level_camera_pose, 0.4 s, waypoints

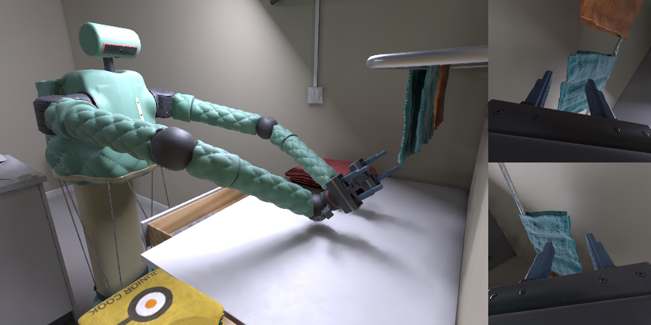R 345 280 723, 59 -64 -49, 50 76 -41, 52. L 471 280 875, 59 -64 -49, -49 -77 41, 53. Base. Camera 1285, -1 29 96, 100 4 0
R586570431559436451550576459052 L618570469559436451451423541053 B500500500

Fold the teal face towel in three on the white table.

R600551420559436451549577459052 L629552458
